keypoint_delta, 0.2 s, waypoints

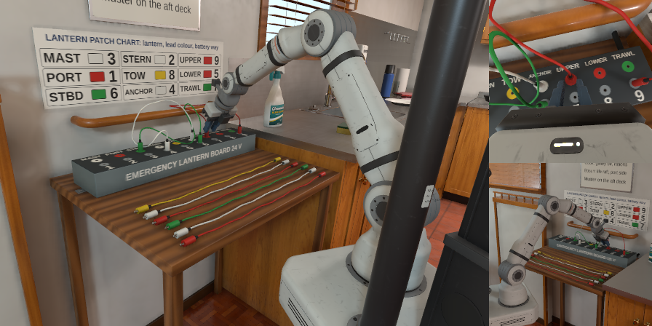R -110 284 1161, -39 78 48, 76 -2 65, 23. Base. Camera 392, 2 33 94, 100 -6 0

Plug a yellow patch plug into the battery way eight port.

R504471492516515489510508495 B500500500
